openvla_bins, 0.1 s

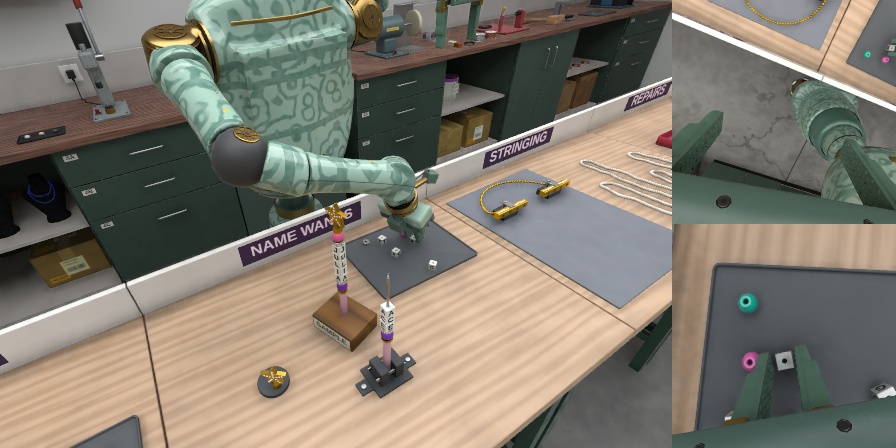R 184 25 856, 35 54 77, 72 37 -59, 22. L 288 -445 868, 7 81 59, -77 41 -48, 110. Base. Camera 564, -7 -81 -59

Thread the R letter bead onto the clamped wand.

128 129 129 128 128 128 50 128 128 128 128 128 128 255 128 128 128
